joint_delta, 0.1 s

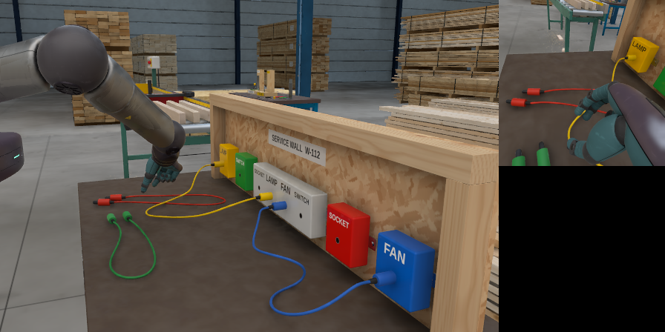R joints 26 82 63 101 -22 29 -42, 390 302 92, -47 24 -85, 27 95 12, 35, tips 15 22 125, 23 72 126, 6 72 126, -10 40 66, -22 39 60. Torso joints 767. Base. Camera 602 -848 412, 5 97 -23, 100 -5 0

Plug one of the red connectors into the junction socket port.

R414531512448488567467499t500500500m500500500r500500500l500500500 B500500500
